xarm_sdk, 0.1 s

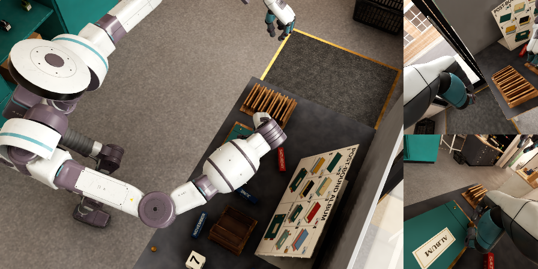R 830 146 907, -1 0 -100, -17 99 0, 9, tips 24 37 133, 26 79 135, 9 54 93. L 820 476 1123, -1 -1 -100, -97 26 0, 2, tips 21 -41 153, 24 -74 155, 9 -54 92. Base. Camera 845 -683 2372, -14 47 -87, 97 25 -1
right.set_servo_cartesian([829.6, 146.1, 907.1, -179.9, -0.5, -170.4])
right.set_gripper_position(62)
right.move_thumb(24.0, 37.4, 133.5)
right.move_index(26.1, 78.8, 135.4)
right.move_middle(8.6, 54.3, 92.8)
left.set_servo_cartesian([819.5, 476.1, 1123.2, 179.8, -0.6, -104.9])
left.set_gripper_position(17)
left.move_thumb(21.3, -41.3, 152.8)
left.move_index(23.8, -74.3, 155.2)
left.move_middle(9.0, -53.9, 92.4)
base.move(0.0, 0.0, 0.0)

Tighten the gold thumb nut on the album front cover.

right.set_servo_cartesian([830.2, 147.0, 907.3, -179.9, -0.5, -172.2])
right.set_gripper_position(17)
right.move_thumb(24.0, 42.0, 133.5)
right.move_index(26.6, 73.7, 135.4)
right.move_middle(8.6, 54.4, 92.9)
left.set_servo_cartesian([819.4, 476.1, 1123.4, 179.8, -0.6, -104.8])
left.set_gripper_position(18)
left.move_thumb(21.8, -40.6, 153.3)
left.move_index(23.8, -74.2, 155.2)
left.move_middle(9.0, -53.9, 92.5)
base.move(0.0, 0.1, 0.0)
